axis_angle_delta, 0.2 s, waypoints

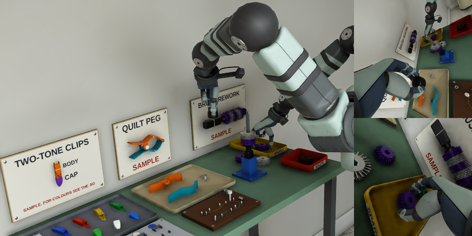R 605 -203 21, 1 0 -100, 91 42 0, 44, tips 13 10 104, 20 67 105, 5 67 105, -8 34 54. L 465 185 275, 0 0 -100, -72 70 0, 22, tips 13 -22 104, 20 -56 105, 5 -57 105, -8 -36 47. Base. Camera -406 1071 641, 72 -62 -29, -67 -74 -8

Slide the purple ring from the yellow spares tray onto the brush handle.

right position: -0.2 0.4 2.2; rotation: 0.04 0.05 -1.00 0.3; gripper: 2.9; thumb: 0.0 0.6 -0.1; index: 0.0 -0.3 0.0; middle: 0.0 -0.4 0.0; ring: 0.0 0.0 -0.2
left position: 0.0 0.0 0.0; rotation: -1.00 -0.02 0.02 0.1; gripper: 0.7; thumb: 0.1 -1.0 -0.2; index: -0.1 0.5 -0.1; middle: 0.0 0.5 -0.1; ring: 0.0 0.0 0.0
